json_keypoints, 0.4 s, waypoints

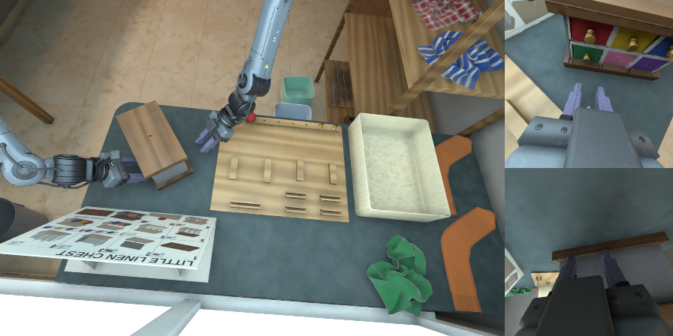R 244 -124 44, -10 61 -79, -99 -15 1, 50. L 229 94 45, 10 -73 -68, -99 -12 -1, 28. Base. Camera 637 55 796, -32 21 -92, 39 92 7
{"right": {"points": [255.3, -197.7, 138.5, 278.4, -119.2, 44.0, 209.1, -129.6, 44.4]}, "left": {"points": [217.5, 181.5, 125.7, 204.9, 90.9, 44.4, 253.0, 96.9, 44.7]}, "base": [0.0, 0.0, 0.000]}

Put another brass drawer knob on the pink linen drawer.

{"right": {"points": [217.1, -204.9, 139.4, 240.8, -126.6, 44.8, 171.5, -136.4, 45.3]}, "left": {"points": [240.9, 259.9, 158.7, 216.6, 208.4, 50.3, 265.0, 208.1, 50.4]}, "base": [-0.1, 0.1, 0.000]}
